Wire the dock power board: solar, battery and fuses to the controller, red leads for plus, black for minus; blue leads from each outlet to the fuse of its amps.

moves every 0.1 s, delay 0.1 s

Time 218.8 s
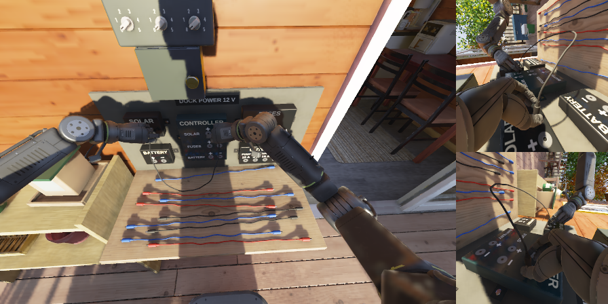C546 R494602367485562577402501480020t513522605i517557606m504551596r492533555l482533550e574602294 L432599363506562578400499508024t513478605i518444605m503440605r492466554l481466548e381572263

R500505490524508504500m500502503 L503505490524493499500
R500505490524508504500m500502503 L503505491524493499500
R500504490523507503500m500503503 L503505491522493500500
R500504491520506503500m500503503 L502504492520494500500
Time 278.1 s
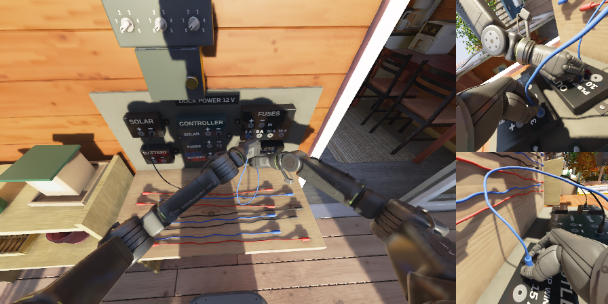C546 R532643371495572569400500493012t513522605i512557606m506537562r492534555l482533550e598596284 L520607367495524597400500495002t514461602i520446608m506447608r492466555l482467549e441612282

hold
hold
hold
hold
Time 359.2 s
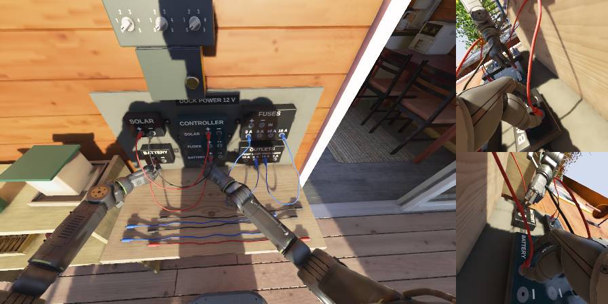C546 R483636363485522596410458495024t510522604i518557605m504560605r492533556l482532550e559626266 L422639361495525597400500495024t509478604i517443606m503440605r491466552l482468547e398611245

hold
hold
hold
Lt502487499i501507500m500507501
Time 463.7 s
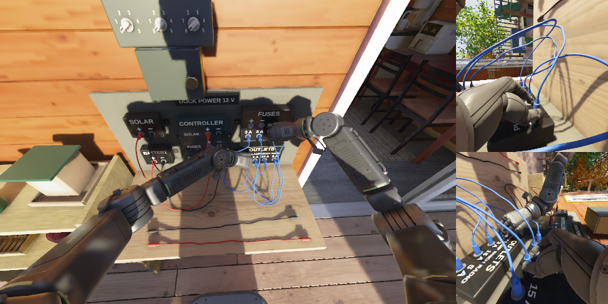C546 R544606370489572569401500484003t514529605i513552605m506538552r491536547l482535543e599597282 L520642370515573567403500523002t515469604i513447607m506462552r491464547l481465542e441597295

R499499497t500499500i500502500 Lt500502500i501498500
Rt500495500i500505500m500500501r500500501l500500501 Lt499505500i500496499m500500501r500500501l500500501
Rt500493500i500505500m500499504r500499503l500498502 Lt498508500m500501504r500501504l500501503
Rt499494500i499503500m500500505l501497503 Li499498499m500501505r500501503l501503503
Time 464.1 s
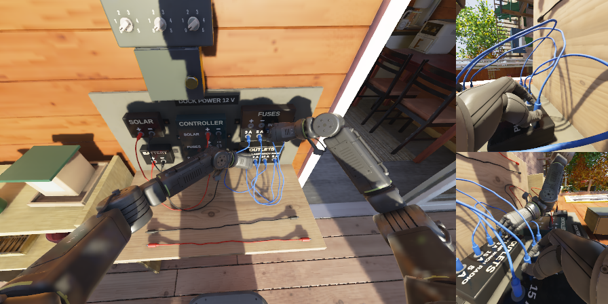C546 R544606370489572569401500484008t514526605i513555605m506538553r491536547l481535543e599597281 L521642369515572567403500523007t515472604i513444606m506462553r491464548l481465543e440597294

Rt499497500m500500505r500498505l500499503 Lt498504501i501500500m499502502r500501505l501501504
Rm500500505r500500503l501500502 Li504501500m499501504
Rm500500502r500500503 Lm499499506
Rm499500502r500500503l500500501 Li503500500m500499506l500500501
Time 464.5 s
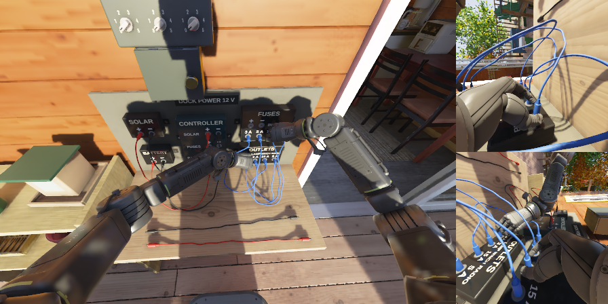C546 R544606370489572569401500484013t513522605i512557605m506537559r491535552l482533547e599597281 L521642369515572567403500523012t513478605i516443606m505464558r491465553l482467547e440597294

Rr500500502l500500501 Lm500498507
Rr500500502l500500501 Li501500500m500498507
Rm500500501l500500501 Lm500498507
Rl500500501 Lm500497507
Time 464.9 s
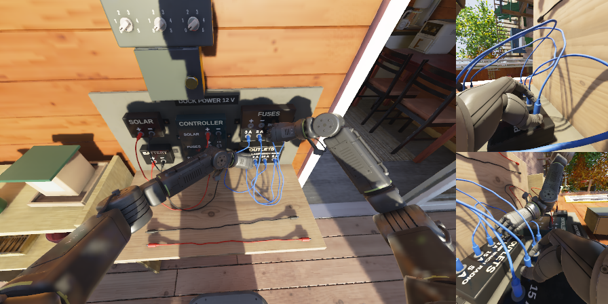C546 R544606370489572569401500484013t513522605i513557605m505537561r491534555l482533548e599597281 L521642369515572567403500523013t513478605i518443606m505461568r491465553l482467548e440597294

Rm500500501r500499501l501500501 Lm500496507
Rl501500501 Lm500496507
Lm499495507
Rm500499501l500500501 Lm499495506
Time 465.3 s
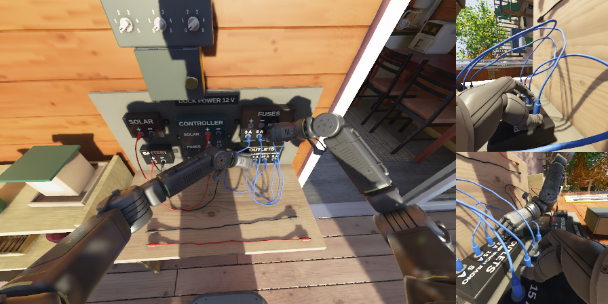C546 R544606370489572569401500484013t513522605i513557605m505537561r491534556l482533549e599597281 L521642369515572567403500523015t513478605i518443606m505457576r491465553l482467548e440597294

Lm499496505
Lm500498504
Lm500499504
Ri502500500m500497500 Lm500499504
Ri504499500m500499504 Lm500499504
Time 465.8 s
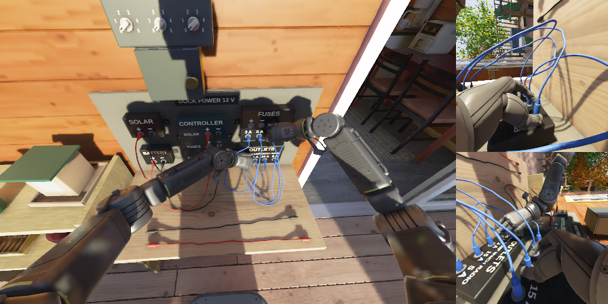C546 R544606370489572569401500484013t513522605i513557605m505536562r491534556l482533550e599597281 L521642369515572567403500523017t513478605i518443606m504453584r491465553l482467548e440597294

Rm500502507 Lm500499504
Ri503500500m499502507 Lm500499503
Rm499503507 Lm500499503
Rm499504507 Lm500499503
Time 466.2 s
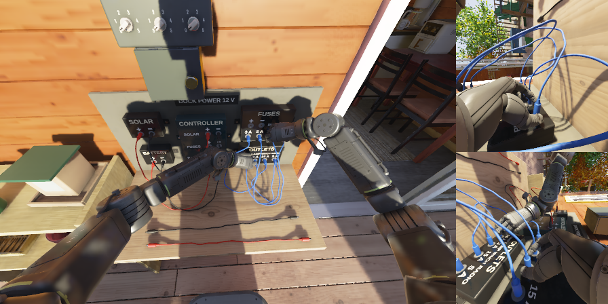C546 R544606370489572569401500484013t513522605i517557605m505536569r491534556l482533550e599597281 L521642369515572567403500523018t513478605i518443606m504451589r491465553l482467548e440597294

Rm500504507 Lm500499503
Rm500505507 Lm500499503
Rm500505507 Lm500498503
Rm500506507 Lm500498503
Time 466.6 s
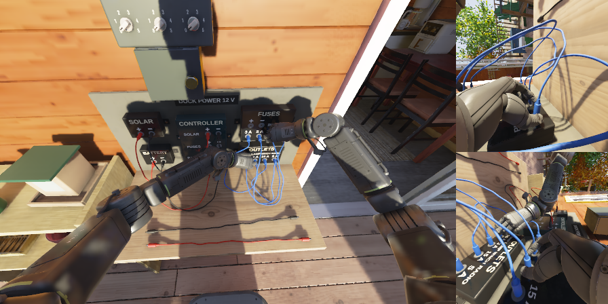C546 R544606370489572569401500484015t513522605i518557605m504542579r491534556l482533550e599597281 L521642369515572567403500523019t513478605i518443606m504450593r491465553l482467548e440597294

Rm500505506 Lm500498503
Rm500503505 Lm500498503
Rm500502504 Lm500498503
Rm500502504 Lm500498503
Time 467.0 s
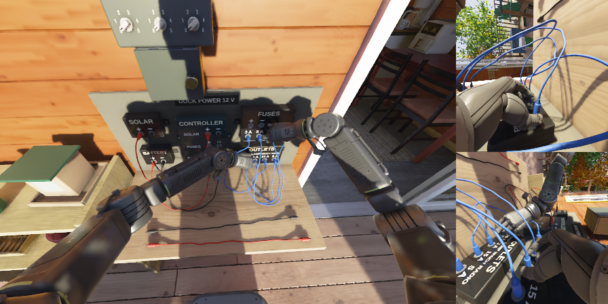C546 R544606370489572569401500484018t513522605i518557605m504547587r491534556l482533550e599597281 L521642369515572567403500523020t513478605i518443606m504447598r491465553l482467548e440597294

Rm500502504 Lm500498503
Rm500502504 Lm500497504
R499500498504501500500m500502504 L499500498504498499500m500497503
R499501496509502501500m500502504 L500501496509496499500m500497503
R499502494515503501500m500502504 L500503493515493498500m500497503
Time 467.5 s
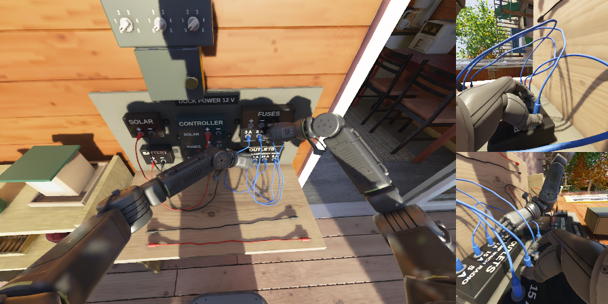C546 R544606370489572569401500484019t513522605i518557605m504550592r491534556l482533550e599597281 L521642369515572568403500522022t513478605i518443606m504443602r491465553l482467548e440598294

R499504492519503502500m500502504 L502503491520491498500
R499504492522504502500m500502504 L503504490522490497500
R499504492523504502500m499502504 L503504490524489497500
R499504492524505502500m499503504 L502504490525489497500
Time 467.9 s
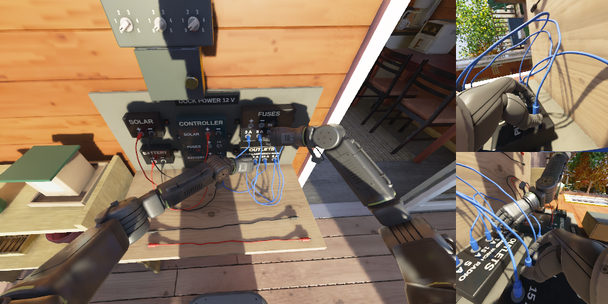C546 R544607368490559580401500487021t513522605i518557605m504553598r491534556l482533550e602601274 L521643368510559580401498514024t513478605i518443606m504440605r491465553l482467548e439605288

R499504492524504502500m500503504 L501505491525488498500
R499504492523504502500m500504503e497520471 L500505492524488499500
R499504493521504502500m500504503 L500505492521489499500
R500503494516503502500 L499505494516492499500
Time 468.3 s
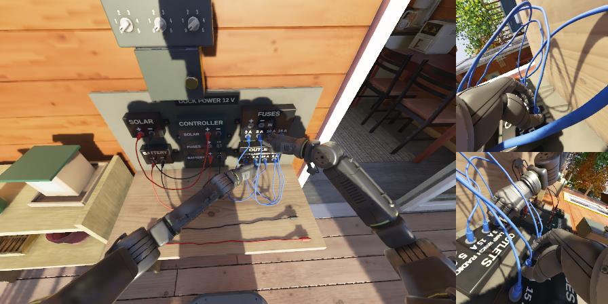C546 R544608367493537593400501492023t513522605i518557605m504557603r491534556l482533550e602606265 L522644366502537593400499503024t513478605i518443606m504440605r491465553l482467548e446618274

Rm500502502 L499504495510495500500
hold
hold
hold
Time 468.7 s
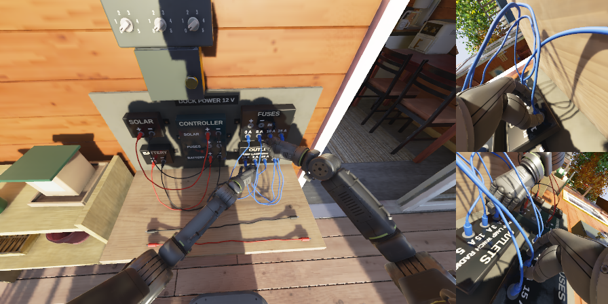C546 R544608366495524597400500495024t513522605i518557605m503560605r491534556l482533550e601610261 L521645365496524597400500496024t513478605i518443606m504440605r491465553l482467548e453624265

hold
hold
R499499499 Lt501498500m500501500
Lt501488499i500507500m499507501
Lm499508501
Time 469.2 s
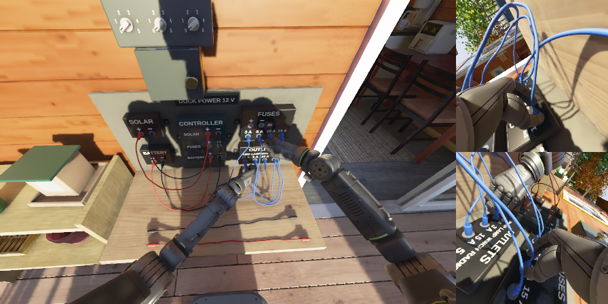C546 R544608366495524597400500495025t513522605i518557605m503560605r491534556l482533550e601610261 L522645365495524597400500495023t513477605i518443606m504441605r491465553l482467548e454624264

Li500507500m500509500
Li499508499m501510498
Lt500497500m501508498
Lt500495500m500508497
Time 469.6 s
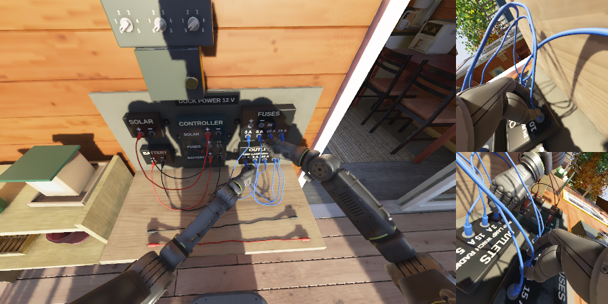C546 R544608366495524597400500495025t513522605i518557605m503560605r491534556l482533550e601610261 L522645365495524597400500495003t514467604i518452606m503451606r491465553l482467548e454624264

Lt499493498i500504498m500511495
Lt499491497i501504497m501512494
Lt499489496i501504498m502513493
Lt499487495i500504498m502513492
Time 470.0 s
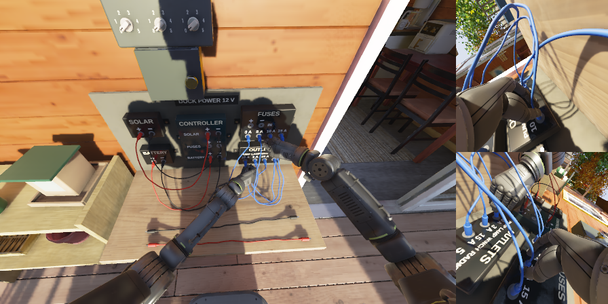C546 R544608366495524597400500495025t513522605i518557605m503560605r491534556l482533550e601610261 L522645365496524597400500496001t514468605i518457604m503453605r491465553l482467548e454624264

Lt498484493
hold
L498499501t498495498i499497502m502505498
Lt498495498i500497502m503507497
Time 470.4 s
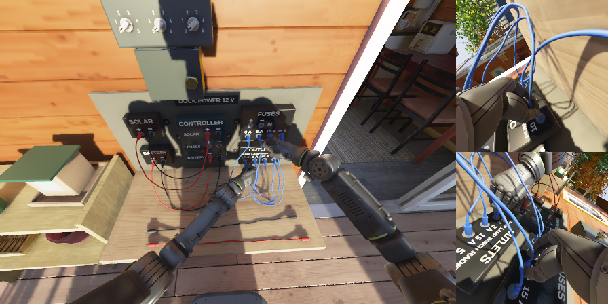C546 R544608366495524597400500495025t513522605i518557605m503560605r491534556l482533550e601610261 L522645365496524597400500496000t513467604i518459603m500454605r491465553l482467548e454624264

Lt498493498m503509496
Rt501513499i501493500m500492501 Lt498491498m502512494
Lt499489497m502513493
Ri500493500m500491499 Lt498488496i499500500
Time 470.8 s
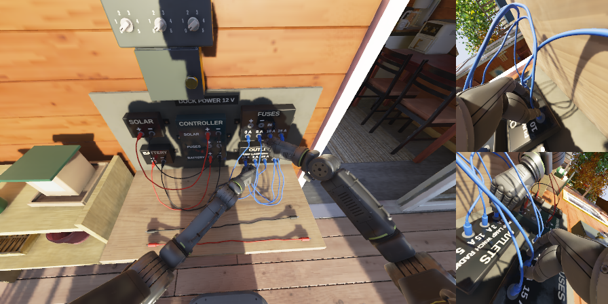C546 R544608366495524597400500495021t513524605i518555606m503559606r491534556l482533550e601610261 L522645365496524597400500496000t513467605i518456605m502453605r491465553l482467548e454624264

Rt500504500i499492499m500489497
hold
Rt499502500m500493498
Rt499504499m501490497
